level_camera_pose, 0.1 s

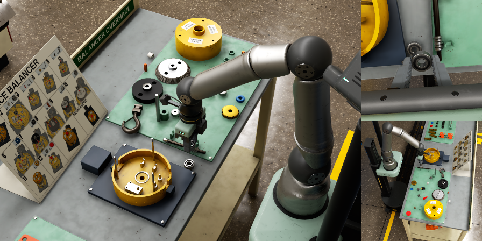R 14 1222 1016, 0 100 0, 46 0 89, 32. Camera 2236, -1 74 67, 100 1 0
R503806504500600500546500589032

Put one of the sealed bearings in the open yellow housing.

R494805492500600500546500589000
